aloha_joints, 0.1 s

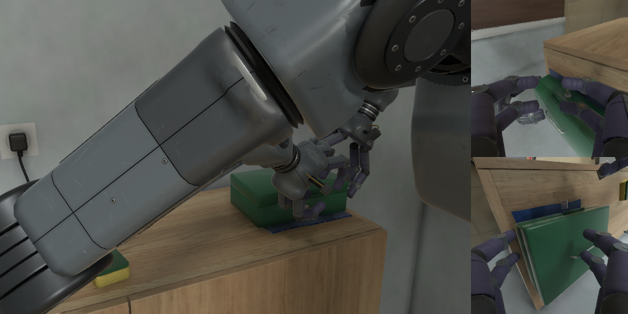R joints 79 62 -94 100 113 -58 -53, 635 -196 85, 1 56 -83, 17 81 56, 116, tips 22 -67 176, 22 68 176, -22 68 176, -22 -67 176. L joints 29 48 -54 115 -110 41 136, 506 -85 110, 29 -75 -60, 12 65 -75, 34, tips 22 27 156, 22 -26 156, -22 -26 156, -22 26 156. Torso joints 713. Camera -179 469 450, 86 -43 -29, -45 -89 0
[0.504, 0.833, -0.946, 2.001, -1.927, 0.710, 2.374, 0.22, 0.022, 0.027, 0.156, 0.022, -0.026, 0.156, -0.022, -0.026, 0.156, -0.022, 0.026, 0.156, 1.373, 1.080, -1.632, 1.742, 1.972, -1.012, -0.927, 0.77, 0.022, -0.067, 0.176, 0.022, 0.068, 0.176, -0.022, 0.068, 0.176, -0.022, -0.067, 0.176, 0.713]

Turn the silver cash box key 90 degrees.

[0.509, 0.761, -0.964, 1.936, -1.946, 0.726, 2.406, 0.22, 0.022, 0.027, 0.156, 0.022, -0.026, 0.156, -0.022, -0.026, 0.156, -0.022, 0.027, 0.156, 1.373, 1.079, -1.632, 1.740, 1.973, -1.012, -0.929, 0.77, 0.022, -0.068, 0.176, 0.022, 0.068, 0.176, -0.022, 0.068, 0.176, -0.022, -0.068, 0.176, 0.713]
